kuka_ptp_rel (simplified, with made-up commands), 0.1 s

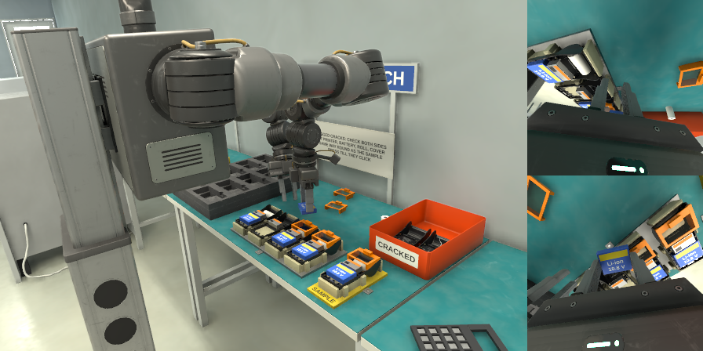R joints 87 -6 -110 90 -71 -3 28, 444 28 98, 0 0 -100, -37 -93 0, 52. L joints 86 32 -119 101 -42 8 46, 459 146 74, -15 -40 -90, 93 -36 0, 25. Torso joints 693. Base. Camera -121 -793 553, 44 83 -34, 87 -49 -8

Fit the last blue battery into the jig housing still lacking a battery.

R: PTP_REL {A1 0.11, A2 -2.20, A3 -1.04, A4 3.13, A5 0.33, A6 -1.49, A7 0.23}
R: GRIP(42.3)
L: PTP_REL {A1 0.94, A2 -4.59, A3 -1.88, A4 -5.37, A5 -1.54, A6 2.58, A7 -5.90}
L: GRIP(64.8)
SET_torso({t1 0.9})
